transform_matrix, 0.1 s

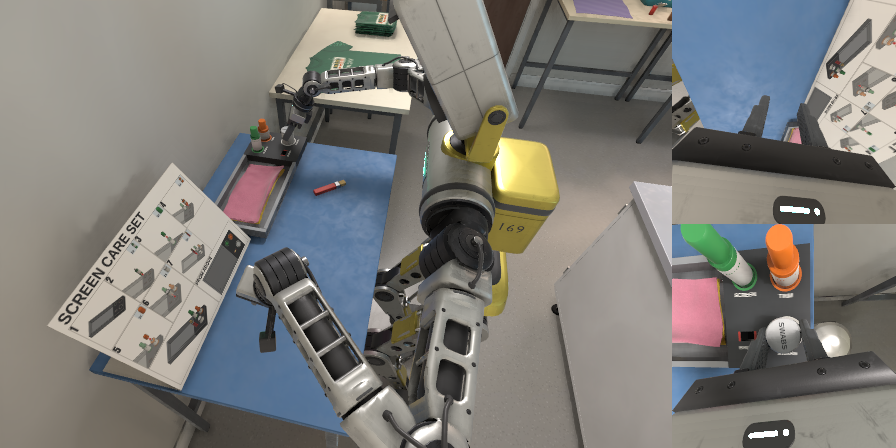R 562 -405 67, 46 9 -88, 18 -98 0, 42. L 362 297 209, 29 -20 -93, 95 0 30, 40. Base. Camera 168 583 839, 14 -62 -77, -98 -22 0
right matrix: 0.870 0.183 0.458 0.562 0.160 -0.983 0.088 -0.405 0.466 -0.003 -0.885 0.067; gripper: 0.042
left matrix: 0.065 0.954 0.294 0.362 0.979 -0.004 -0.204 0.297 -0.193 0.301 -0.934 0.209; gripper: 0.040
base: 0.000 0.000 0.000

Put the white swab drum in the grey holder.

right matrix: 0.869 0.183 0.459 0.562 0.160 -0.983 0.088 -0.405 0.467 -0.003 -0.884 0.062; gripper: 0.032
